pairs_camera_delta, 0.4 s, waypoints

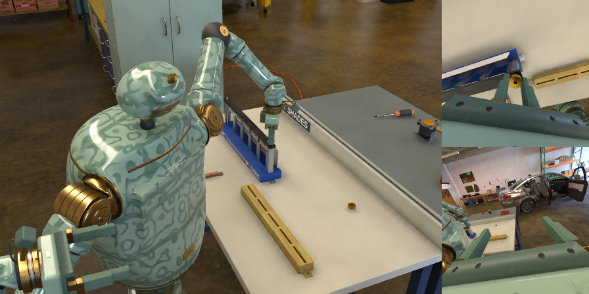R -184 180 776, 92 -15 36, 39 43 -81, 110. L 192 -28 1695, 1 86 52, -17 51 -84, 25. Base. Camera 1025, -2 -86 -51

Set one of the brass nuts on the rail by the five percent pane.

R: position x=+0 y=+0 z=+0 | L: position x=+3 y=-1 z=+1 rotation rx=+0.9 ry=+48.1 rz=+28.6 grip=-25 | base forward=+0 left=+0 turn_left=+0.0
